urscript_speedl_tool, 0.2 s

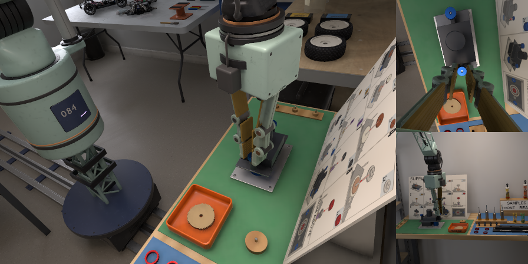R 55 376 367, 0 100 0, 64 0 -77, 19. Camera 475, -10 65 76, 99 15 0

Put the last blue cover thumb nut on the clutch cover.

speedl(in_tool([0.000, 0.000, 0.000, 0.00, 0.00, 1.53]), a=5)
rq_move(255)
